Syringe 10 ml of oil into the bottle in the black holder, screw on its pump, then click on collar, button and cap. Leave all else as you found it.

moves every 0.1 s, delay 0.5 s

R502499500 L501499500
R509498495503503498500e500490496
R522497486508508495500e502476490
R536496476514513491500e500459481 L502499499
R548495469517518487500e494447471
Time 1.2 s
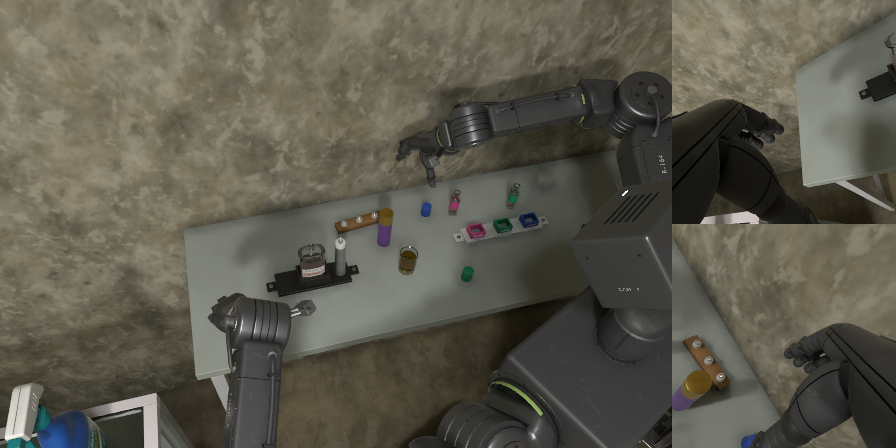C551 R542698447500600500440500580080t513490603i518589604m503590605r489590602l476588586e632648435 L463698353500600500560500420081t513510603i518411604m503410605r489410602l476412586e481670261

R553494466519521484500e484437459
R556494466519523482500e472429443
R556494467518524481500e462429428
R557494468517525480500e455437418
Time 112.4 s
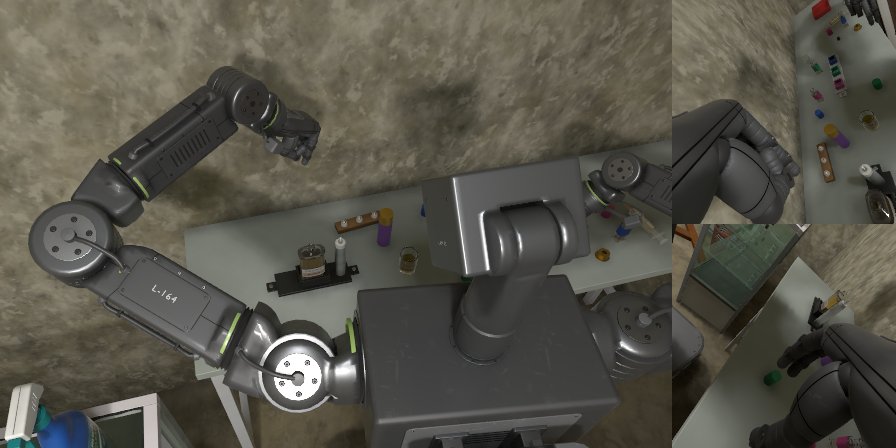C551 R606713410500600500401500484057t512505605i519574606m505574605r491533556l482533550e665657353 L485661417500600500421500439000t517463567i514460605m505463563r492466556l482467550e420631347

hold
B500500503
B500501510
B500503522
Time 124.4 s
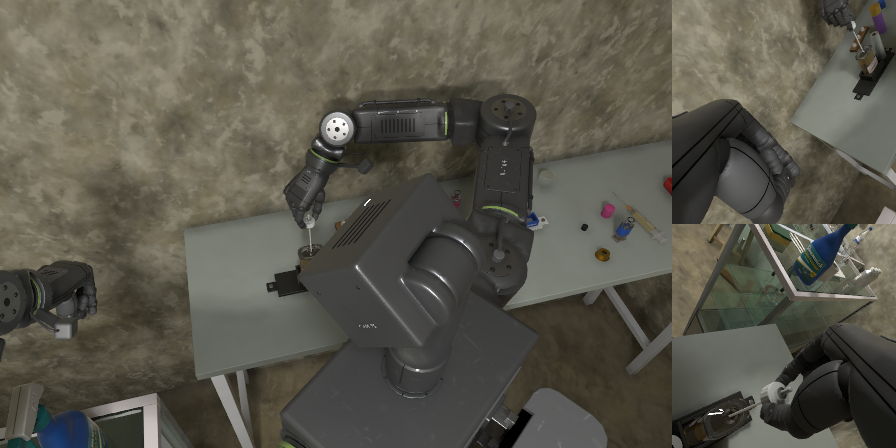C551 R486703416500600500434500425008t513524604i513553605m506538553r491536547l482535543e573653427 L414661343500600500485500401000t517463567i514460605m505463563r492466556l482467550e415631247

R501520498500458500500e449470497
R501518499501462500500e450469494
R502515500501474500500e463478494
R501513500501485500500
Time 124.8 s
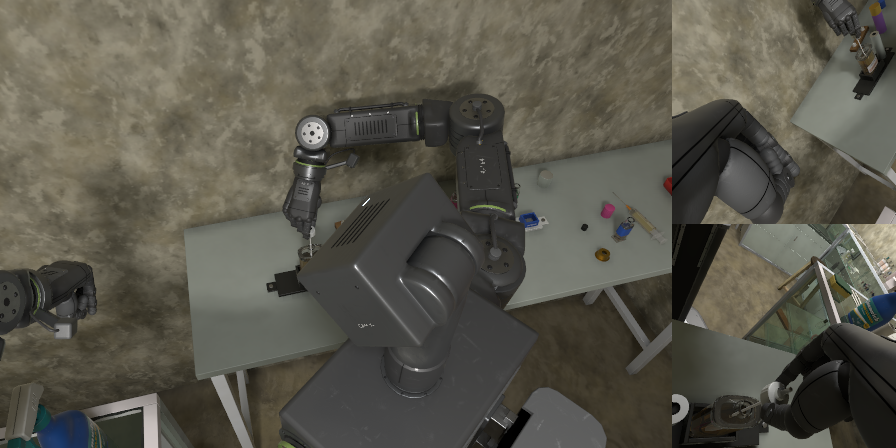C551 R486711416500600500478500402008t513524604i513553605m506538553r491536547l482535543e562655429 L414662343500600500485500401000t517463567i514460605m505463563r492466556l482467550e415631247

R502511500
R502510500
hold
hold
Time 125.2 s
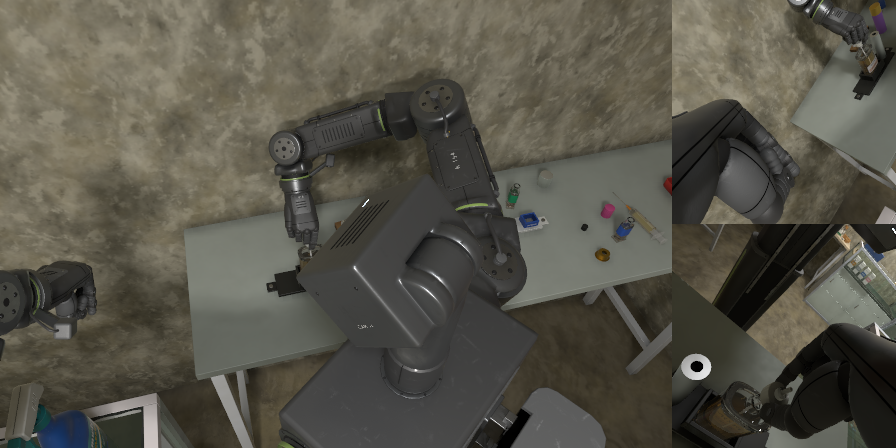C551 R486718416500600499527499404008t513524604i513553605m506538553r491536547l482535543e546647429 L414662343500600500485500401000t517463567i514460605m505463563r492466556l482467550e415631247

R500500499
hold
hold
hold
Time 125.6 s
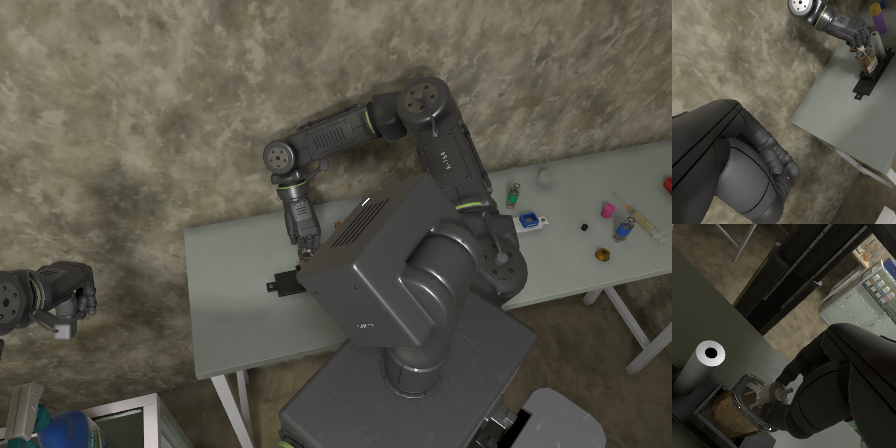C551 R486722416500600500535500406008t513524604i513553605m506538553r491536547l482535543e540645428 L414662343500600500485500401000t517463567i514460605m505463563r492466556l482467550e415631247

hold
hold
hold
hold
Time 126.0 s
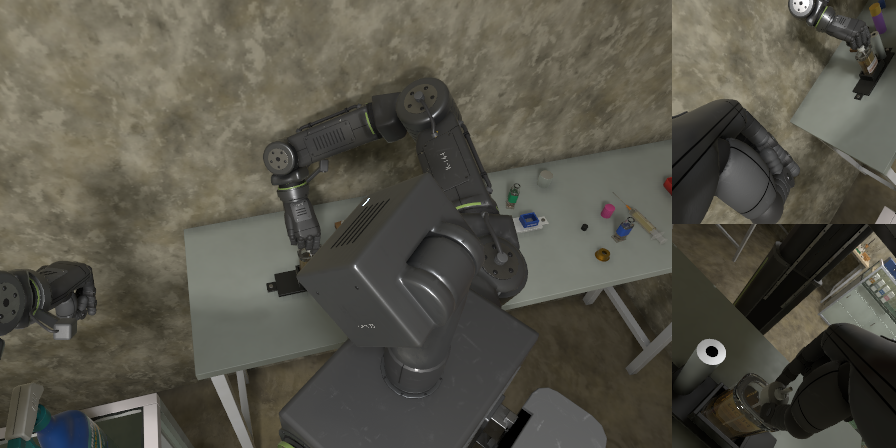C551 R486723416500600500534500406008t513524604i513553605m506538553r491536547l482535543e540646428 L414662343500600500485500401000t517463567i514460605m505463563r492466556l482467550e415631247

Rt501520493
hold
hold
hold
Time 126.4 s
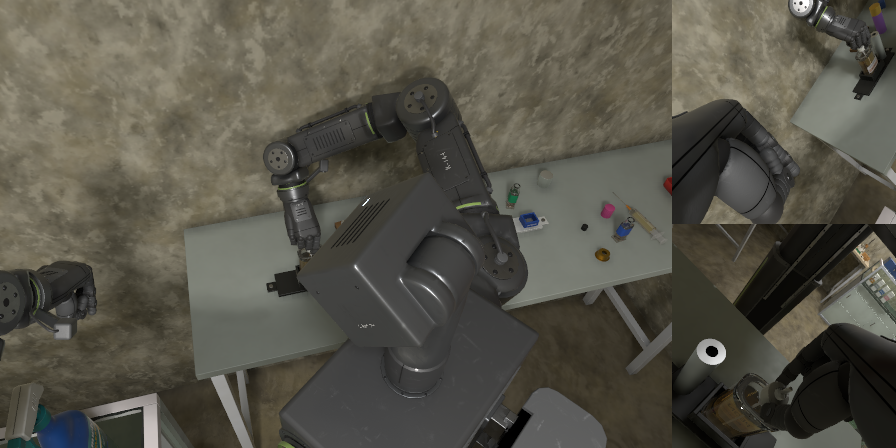C551 R486723416500600500534500406008t513524604i513553605m506538553r491536547l482535543e540646428 L414662343500600500485500401000t517463567i514460605m505463563r492466556l482467550e415631247

hold
hold
hold
hold
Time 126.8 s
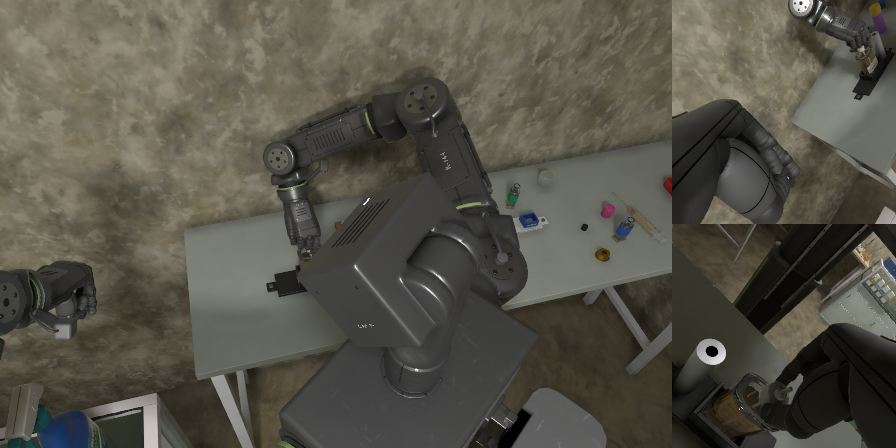C551 R486723416500600500534500406008t513524604i513553605m506538553r491536547l482535543e540646428 L414662343500600500485500401000t517463567i514460605m505463563r492466556l482467550e415631247

hold
hold
hold
hold
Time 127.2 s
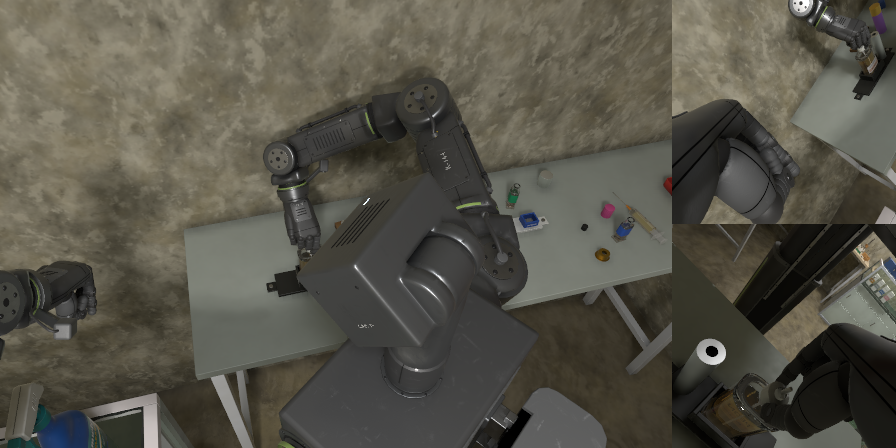C551 R486723416500600500534500406008t513524604i513553605m506538553r491536547l482535543e540646428 L414662343500600500485500401000t517463567i514460605m505463563r492466556l482467550e415631247

hold
hold
hold
R500500500
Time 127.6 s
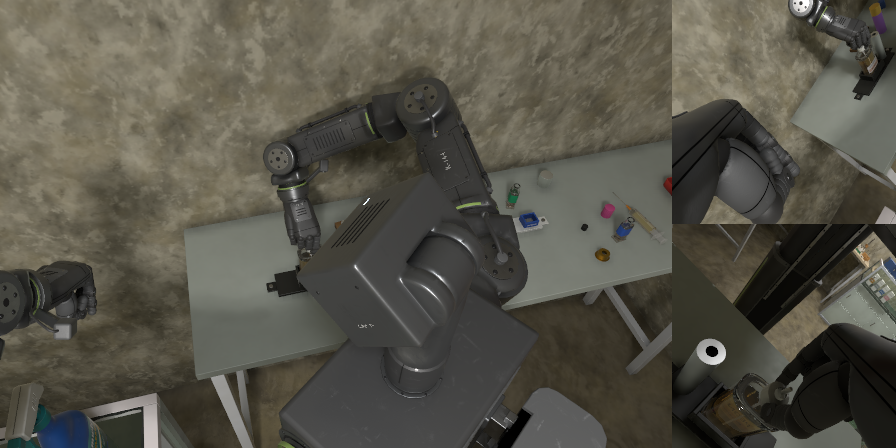C551 R486723416500600500534500406008t513524604i513553605m506538553r491536547l482535543e540646428 L414662343500600500485500401000t517463567i514460605m505463563r492466556l482467550e415631247

R500501501
R501500501
R502500501
R503501500
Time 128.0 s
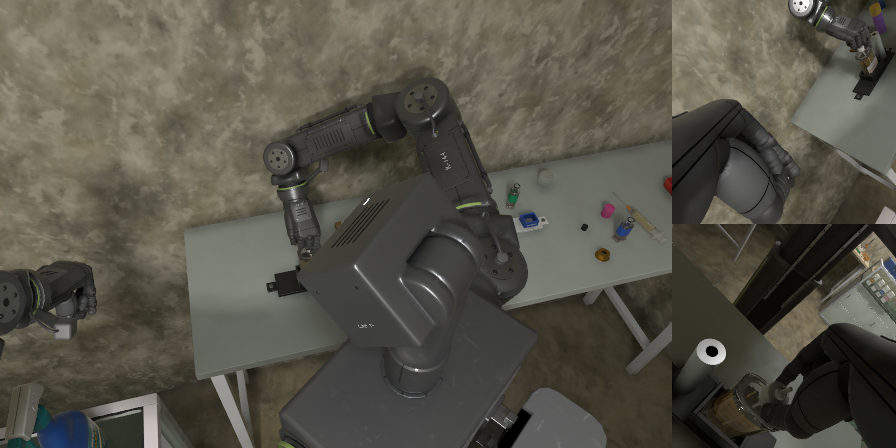C551 R486723416500600500534500406008t513524604i513553605m506538553r491536547l482535543e540646428 L414662343500600500485500401000t517463567i514460605m505463563r492466556l482467550e415631247

R503501499
R503500498
R502500498500499500500
R501500498
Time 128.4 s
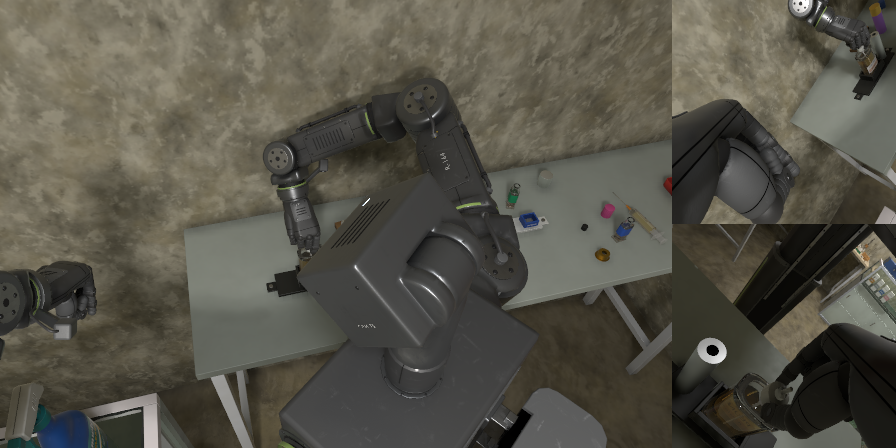C551 R486723416500600500534500406008t513524604i513553605m506538553r491536547l482535543e540646428 L414661343500600500485500401000t517463567i514460605m505463563r492466556l482467550e415631247

R500500497
hold
R499501498
R499501499
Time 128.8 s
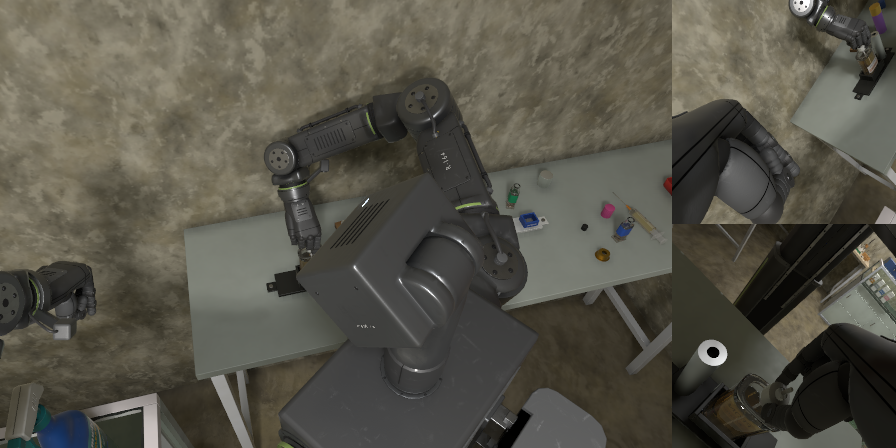C551 R486723416500600500534500406008t513524604i513553605m506538553r491536547l482535543e540646428 L414662342500600500485500401000t517463567i514460605m505463563r492466556l482467550e415631247

R498500500
R499500501
R500500502
R501501502
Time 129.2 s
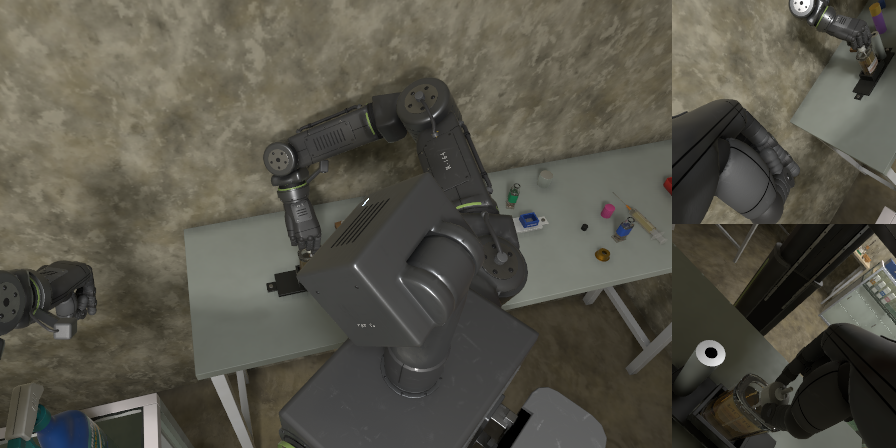C551 R486723416500600500535500406008t513524604i513553605m506538553r491536547l482535543e540646428 L414661343500600500485500401000t517463567i514460605m505463563r492466556l482467550e415631247

hold
R502500501
R502500500
R502500499
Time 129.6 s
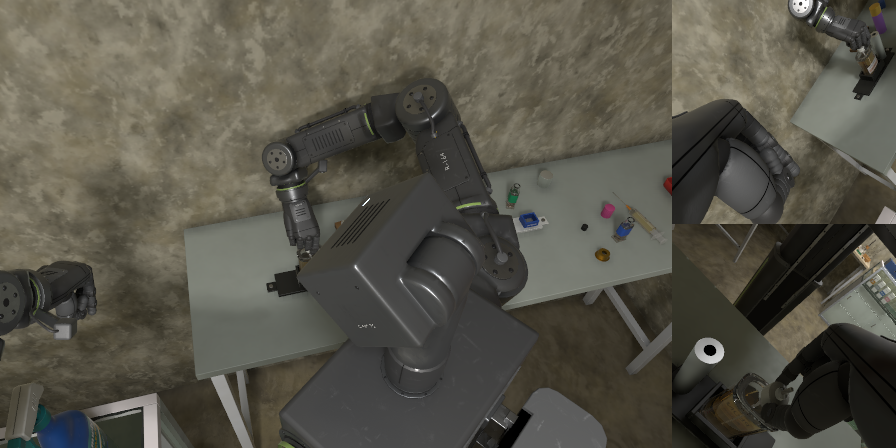C551 R486723416500600500535500406008t513524604i513553605m506538553r491536547l482535543e540646428 L414662343500600500485500401000t517463567i514460605m505463563r492466556l482467550e415631247

hold
R501501499
R501501499
hold
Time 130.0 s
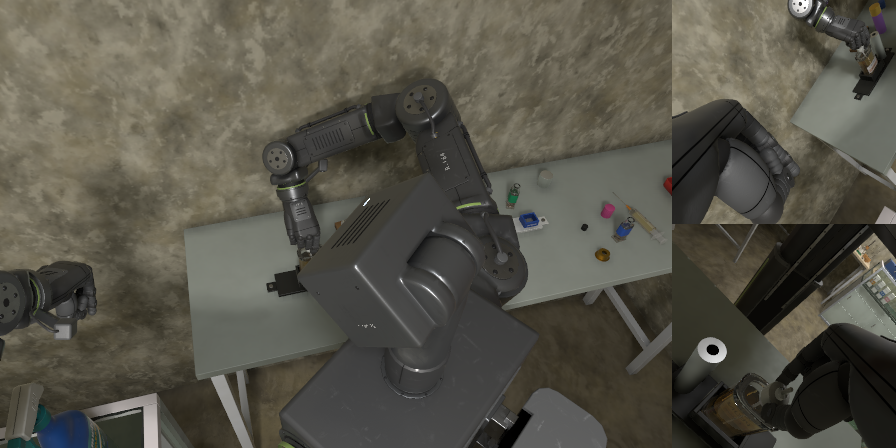C551 R486723416500600500535500406008t513524604i513553605m506538553r491536547l482535543e540646428 L414661343500600500485500401000t517463567i514460605m505463563r492466556l482467550e415631247

hold
hold
hold
hold
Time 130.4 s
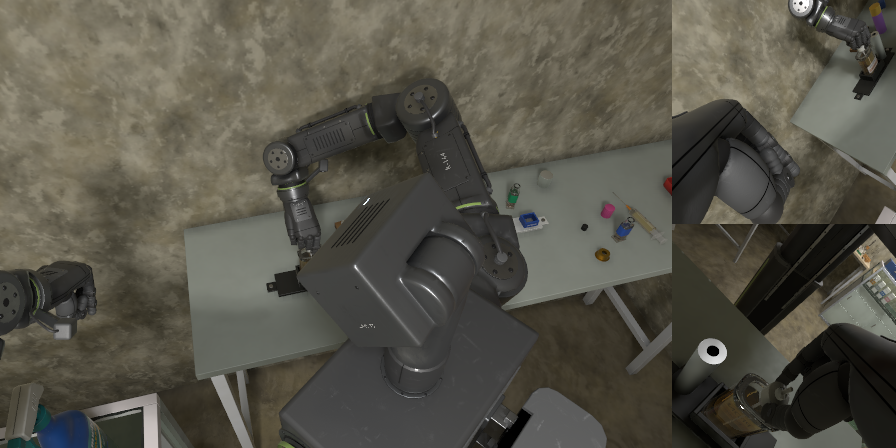C551 R486723416500600500535500406008t513524604i513553605m506538553r491536547l482535543e540646428 L414662343500600500485500401000t517463567i514460605m505463563r492466556l482467550e415631247

hold
Rt501517494i503483494
Rt500507498i501493498
Rt500499500i500501500
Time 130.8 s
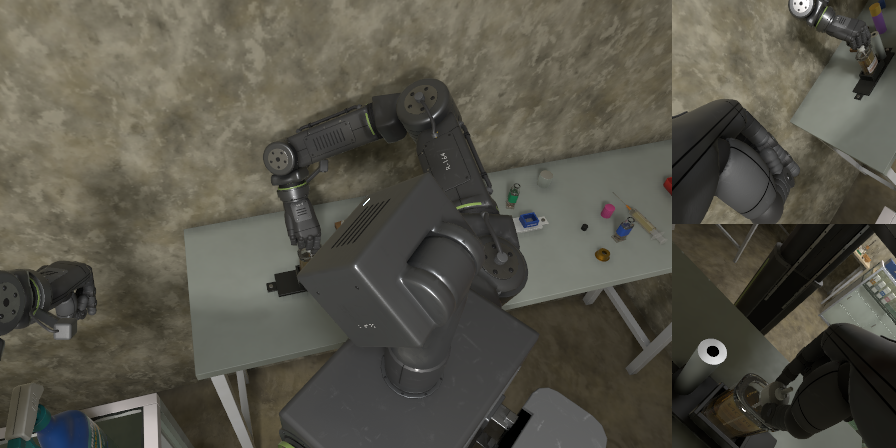C551 R486723416500600500535500406008t513524604i513553605m506538553r491536547l482535543e540646428 L414661343500600500485500401000t517463567i514460605m505463563r492466556l482467550e415631247

Rt500499500i500501500
Rt500498500i500502500
Rt500498500i500502500
Rt500496500i500504500
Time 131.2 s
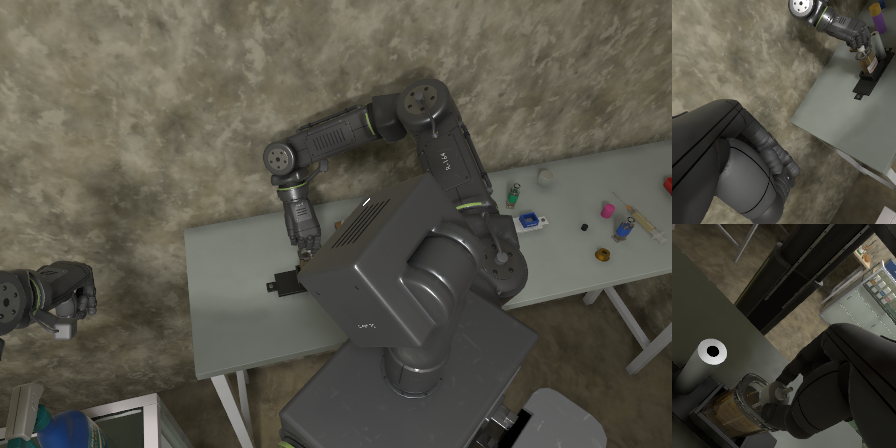C551 R486723416500600500535500406008t513524604i513553605m506538553r491536547l482535543e540646428 L414661343500600500485500401000t517463567i514460605m505463563r492466556l482467550e415631247

Rt500495500i500505500m500499504r500499504l501498502
R501499499m500498506r500499503l501499504
Ri500503500m500499506r501498504l500499503
Rm500500505r500499504l500500505
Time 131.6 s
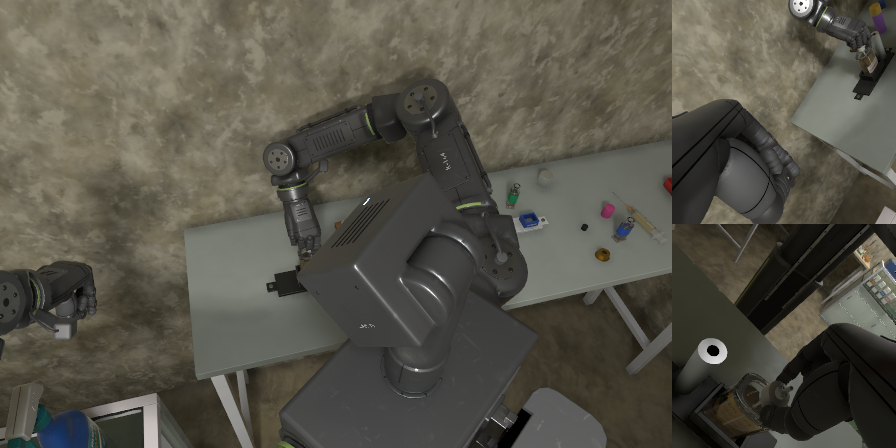C551 R486723416500600500535500406012t513522604i513556605m506538553r491536547l482535543e540646428 L414662343500600500485500401000t517463567i514460605m505463563r492466556l482467550e415631247

Rm500501504
Rr500501503
Rr500500502
hold
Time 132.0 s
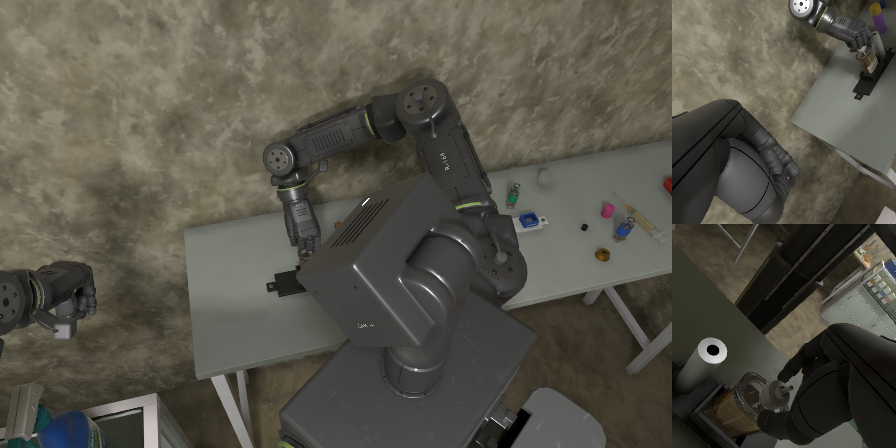C551 R486723416500600500535500406018t513517604i513560605m506536557r491535550l482533545e540646428 L414662343500600500485500401000t517463567i514460605m505463563r492466556l482467550e415631247

hold
hold
hold
hold
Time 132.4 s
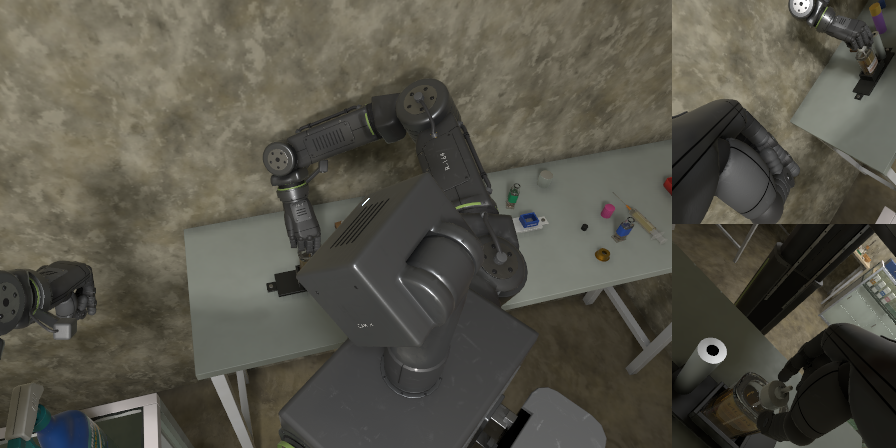C551 R486723416500600500535500406020t513517604i513562605m506537562r492534554l482533549e540646428 L414662343500600500485500401000t517463567i514460605m505463563r492466556l482467550e415631247

R502499500
hold
hold
hold
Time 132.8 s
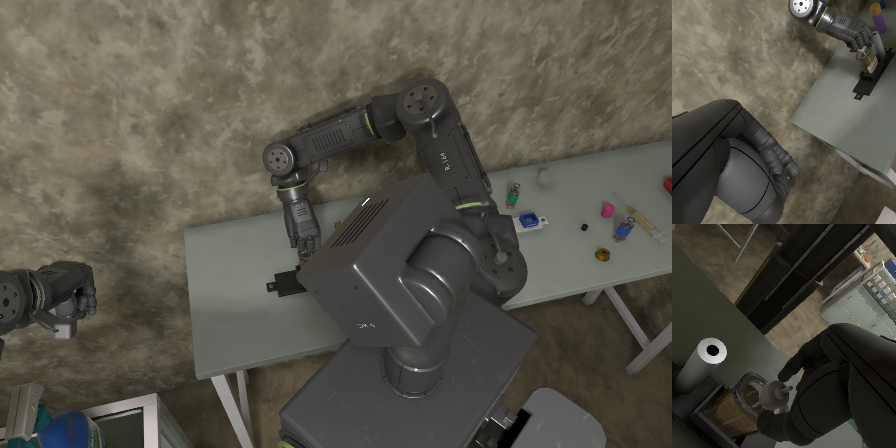C551 R486723416500600500535500406020t513517604i513562605m506537562r492534555l482533549e540646428 L414662343500600500485500401000t517463567i514460605m505463563r492466556l482467550e415631247

hold
hold
hold
hold
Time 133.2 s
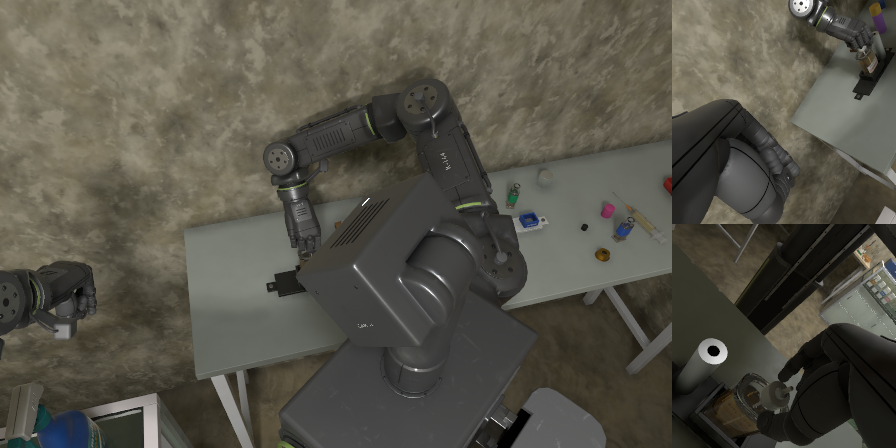C551 R486723416500600500535500406020t513517604i513562605m506537562r492534555l482533549e540646428 L414662343500600500485500401000t517463567i514460605m505463563r492466556l482467550e415631247

hold
hold
hold
hold
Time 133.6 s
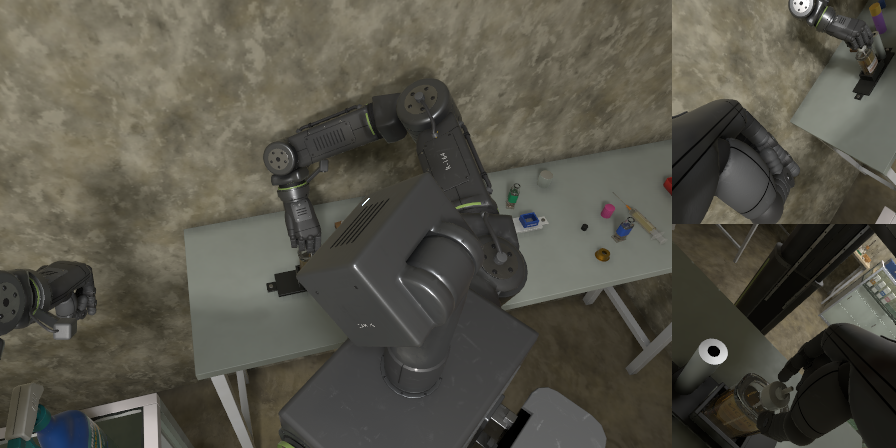C551 R486723416500600500535500406020t513517604i513562605m506537562r492534555l482533549e540646428 L414662343500600500485500401000t517463567i514460605m505463563r492466556l482467550e415631247

hold
hold
hold
hold
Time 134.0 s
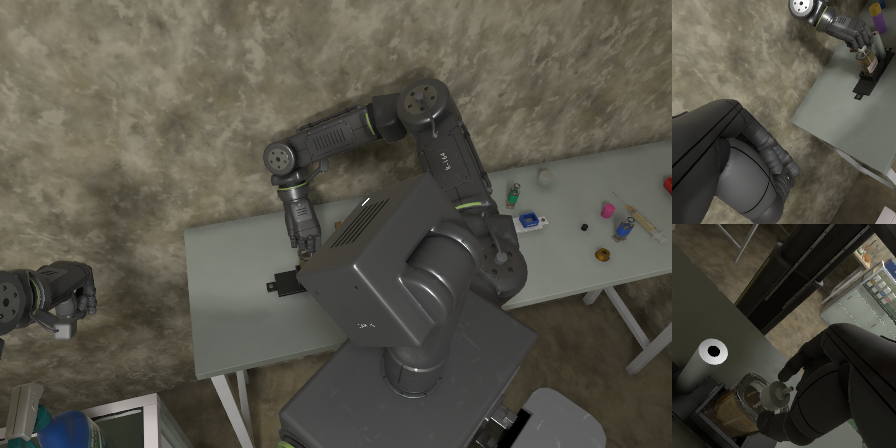C551 R486723416500600500535500406020t513517604i513562605m506537562r492534555l482533549e540646428 L414662343500600500485500401000t517463567i514460605m505463563r492466556l482467550e415631247

hold
hold
hold
hold
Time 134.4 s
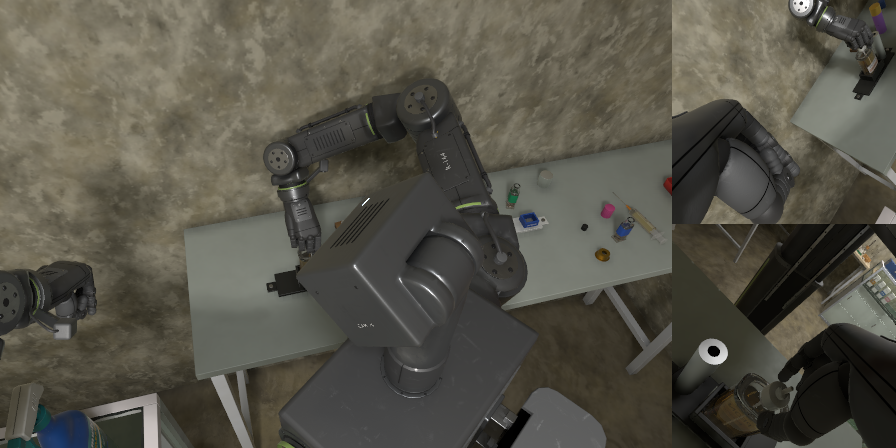C551 R486723416500600500535500406020t513517604i513562605m506537562r492534555l482533549e540646428 L414662343500600500485500401000t517463567i514460605m505463563r492466556l482467550e415631247

hold
hold
hold
hold
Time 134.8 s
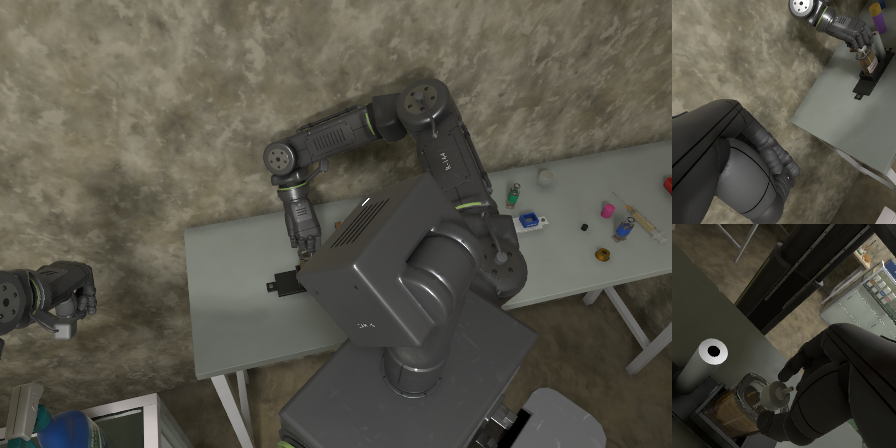C551 R486723416500600500535500406020t513517604i513562605m506537562r492534555l482533549e540646428 L414662343500600500485500401000t517463567i514460605m505463563r492466556l482467550e415631247

hold
hold
hold
hold
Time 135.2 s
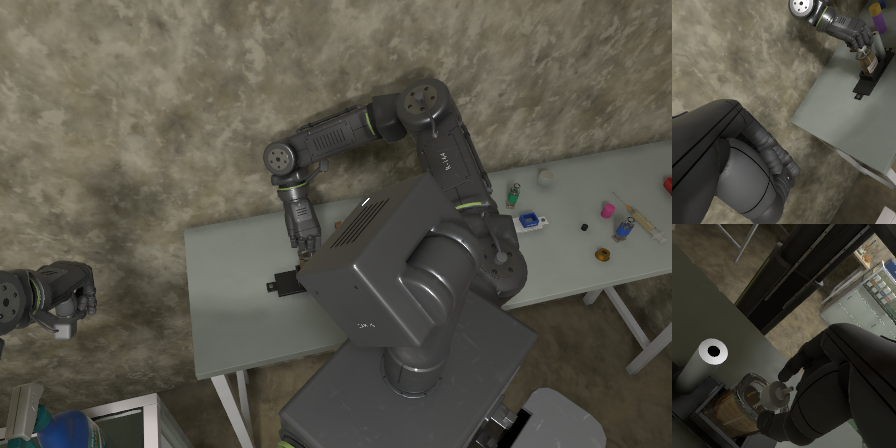C551 R486723416500600500535500406020t513517604i513562605m506537562r492534555l482533549e540646428 L414662343500600500485500401000t517463567i514460605m505463563r492466556l482467550e415631247

hold
hold
hold
hold
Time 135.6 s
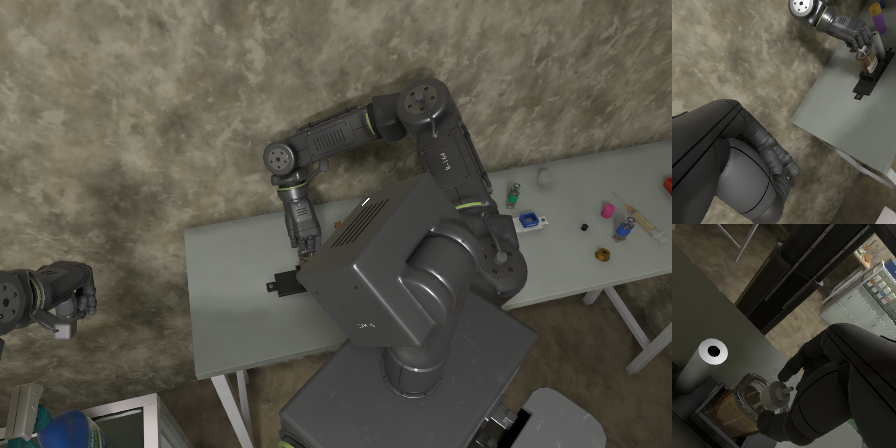C551 R486723416500600500535500406020t513517604i513562605m506537562r492534555l482533549e540646428 L414662343500600500485500401000t517463567i514460605m505463563r492466556l482467550e415631247

hold
hold
hold
hold
